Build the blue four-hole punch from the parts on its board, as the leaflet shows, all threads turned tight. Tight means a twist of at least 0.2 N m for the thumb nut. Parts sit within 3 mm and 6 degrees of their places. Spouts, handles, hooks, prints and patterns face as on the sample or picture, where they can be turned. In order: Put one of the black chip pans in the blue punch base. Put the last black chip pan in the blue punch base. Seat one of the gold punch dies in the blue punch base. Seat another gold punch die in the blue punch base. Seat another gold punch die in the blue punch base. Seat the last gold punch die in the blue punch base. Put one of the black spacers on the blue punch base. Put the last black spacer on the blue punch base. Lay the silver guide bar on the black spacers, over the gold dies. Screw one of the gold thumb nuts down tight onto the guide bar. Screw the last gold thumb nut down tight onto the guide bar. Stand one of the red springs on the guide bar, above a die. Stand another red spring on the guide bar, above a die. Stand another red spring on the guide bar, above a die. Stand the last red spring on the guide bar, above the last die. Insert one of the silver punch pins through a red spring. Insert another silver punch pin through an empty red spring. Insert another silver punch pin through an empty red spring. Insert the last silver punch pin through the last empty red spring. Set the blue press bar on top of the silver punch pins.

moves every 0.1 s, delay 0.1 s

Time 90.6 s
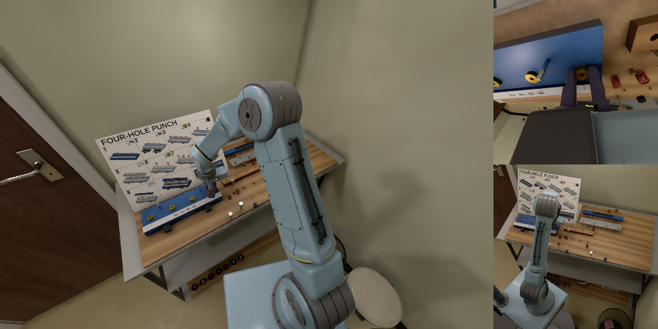C545 R461647360497600498586504551017e508540326 E488545

hold
hold
R500502499501500498500
R499503499502500497500
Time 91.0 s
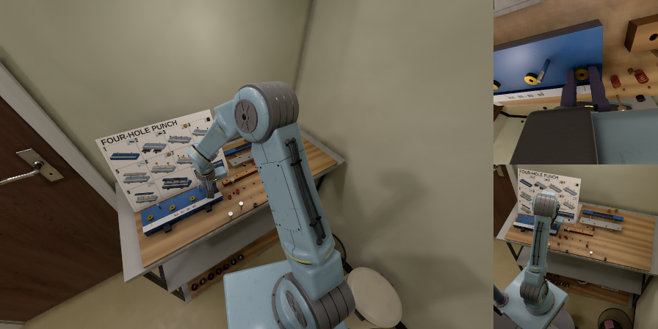C545 R461648360498600499586502552017e507540325 E488545

R499503500
hold
hold
R500501500500500500510
R500501500500500500508
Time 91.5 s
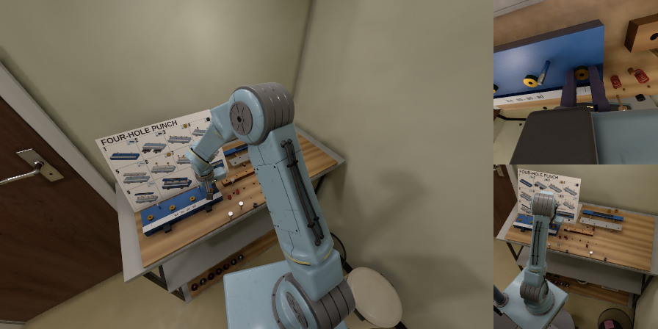C545 R461648360500600500586500551017e505540325 E488545

hold
hold
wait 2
R499499500
R499497499
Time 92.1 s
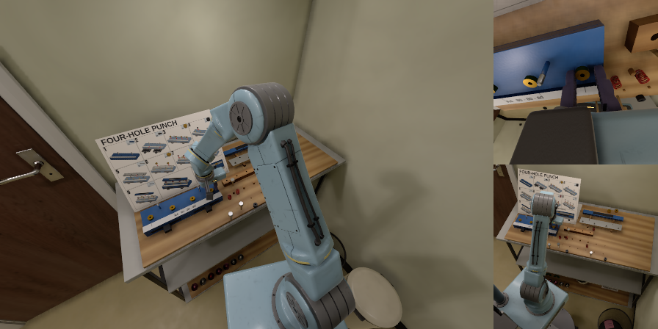C545 R461648360500600500586500551026e505540325 E488545

R499491499
R503486500
R518484504
R535486508
